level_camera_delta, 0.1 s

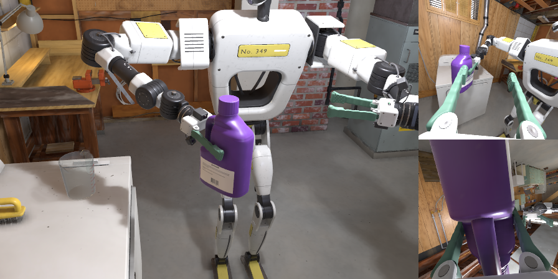R 74 520 949, 73 25 -63, 65 0 76, 98. L 366 400 994, -93 0 36, 36 0 93, 100. Camera 837, 1 46 89, 100 -2 0

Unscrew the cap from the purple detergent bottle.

R550501528501497500490 L500500502500500500500
